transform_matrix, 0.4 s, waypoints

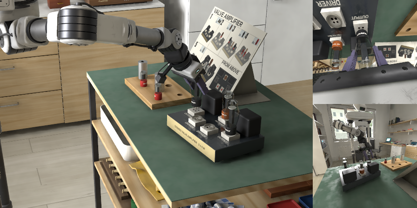R 782 -69 140, 53 23 -82, -40 92 0, 45. Base. Camera 262 -1538 773, 23 89 -41, 97 -25 0
matrix: -0.748 -0.403 0.527 0.782 -0.331 0.915 0.230 -0.069 -0.575 -0.003 -0.818 0.140; gripper: 0.045
base: 0.000 0.000 0.000

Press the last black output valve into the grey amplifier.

matrix: -0.751 -0.395 0.529 0.783 -0.325 0.919 0.225 -0.068 -0.575 -0.003 -0.818 0.129; gripper: 0.035
